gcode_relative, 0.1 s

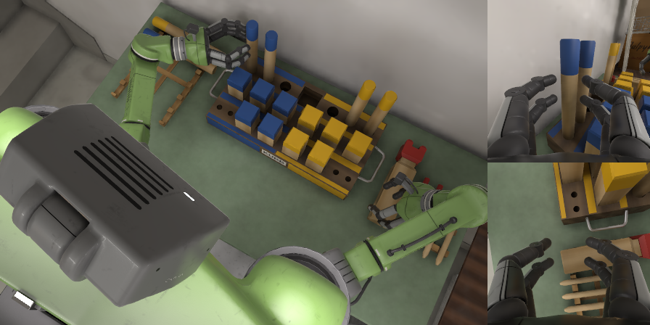R 428 -316 120, 2 44 -90, 99 -16 -6, 52, tips 18 -34 146, 18 34 146, -18 34 146, -18 -34 146. L 611 181 187, 58 -81 0, -81 -58 -1, 38, tips 18 27 147, 18 -27 147, -18 -27 147, -18 27 147. Base. Camera 50 -157 1199, 26 17 -95, 50 -87 -2

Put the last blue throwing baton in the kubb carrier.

T1 G91 G1 X0.0 Y0.0 Z0.0 A0.0 B0.0 C0.0 S52.2
T2 G91 G1 X-6.0 Y10.8 Z4.0 A-1.1 B-1.2 C2.4 S37.5
